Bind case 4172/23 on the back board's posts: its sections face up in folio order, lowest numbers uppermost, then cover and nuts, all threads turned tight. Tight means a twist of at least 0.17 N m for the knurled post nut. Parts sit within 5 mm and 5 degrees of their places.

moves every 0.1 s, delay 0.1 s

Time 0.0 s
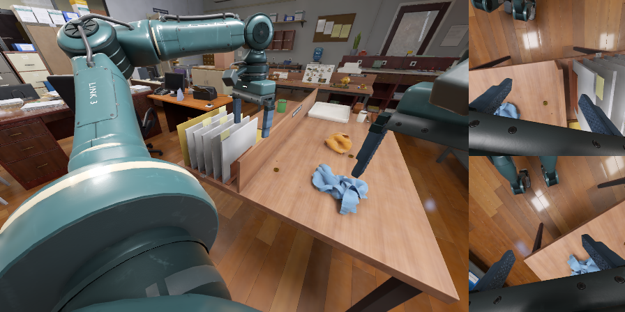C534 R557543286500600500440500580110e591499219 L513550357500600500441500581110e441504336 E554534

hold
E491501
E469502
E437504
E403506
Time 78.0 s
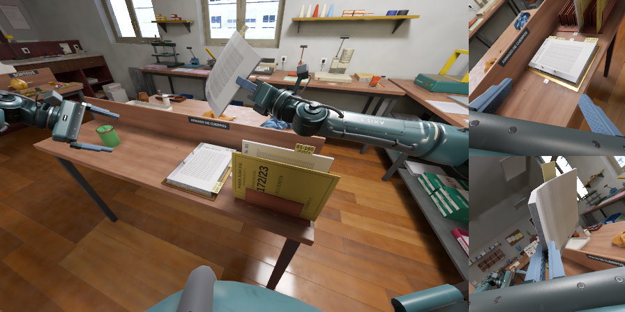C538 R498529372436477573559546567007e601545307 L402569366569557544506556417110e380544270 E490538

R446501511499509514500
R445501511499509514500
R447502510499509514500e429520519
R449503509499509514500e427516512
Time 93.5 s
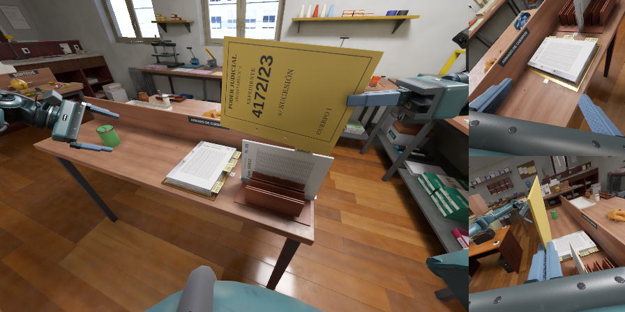C538 R552528333410516539541512590002e633535247 L402569366569557544506556417110e380544270 E490538

R458501537492507517500
R456503539492507517500
R456504540491508517500e486525555
R457503540491508517500e480519553
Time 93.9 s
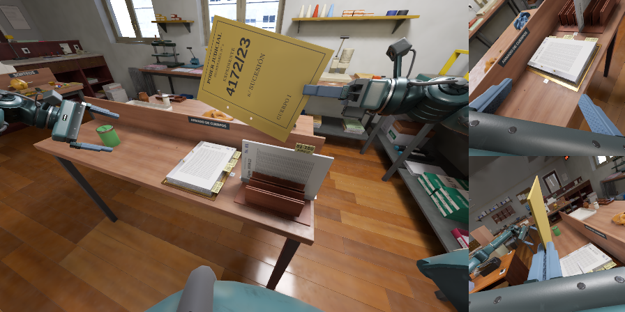C538 R535528349412500548545532583002e629546269 L402569366569557544506556417110e380544270 E490538

R457502538492508517500e478506550
R457505537492508517500e473498549
R458506536493508516500e470492547
R461511533492509515500
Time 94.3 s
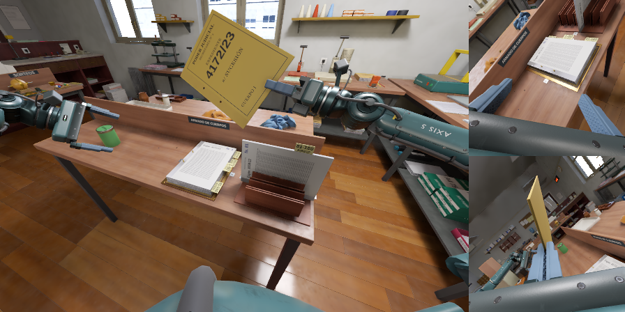C538 R517530365420485558543554573002e619547289 L402570366569557544506556417110e381544269 E490538

R462513527492509516500
R463518523492510515500
R465523517492510514500
R467527511492511513500
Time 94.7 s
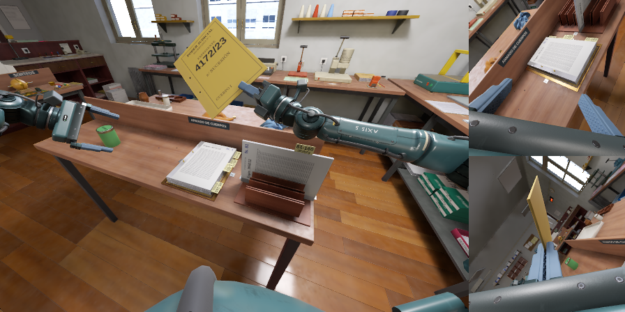C538 R499537376435475572537572558002e603550304 L402569366569557544506556417110e381544270 E490538

R469530505492511513500
R470534499491512512500e458526519
R472537494491513512500e456528515
R474541489492513512500e454532510
